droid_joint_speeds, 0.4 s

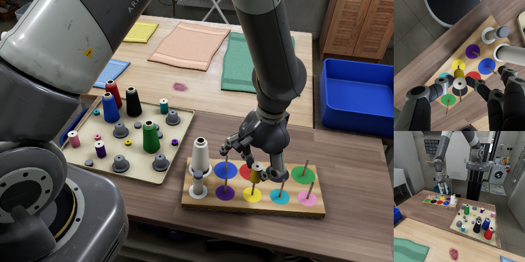R joints 24 44 -5 112 7 29 -108, 498 -226 956, 2 3 -100, 50 86 4, 23, tips 0 -24 175, 30 95 177, 0 22 177, -30 94 176. Torso joints 936. Base. Camera -98 -311 1620, 68 28 -68, 39 -92 0

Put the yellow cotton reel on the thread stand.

[0.05, 0.23, 0.06, -0.07, 0.06, -0.19, 0.03, 0.95, 0.000, 0.000, 0.000, 0.000, 0.000, 0.000, 0.000, 0.000, 0.000, 0.000, 0.000, 0.000, 0.000, 0.000, 0.000, 0.000]
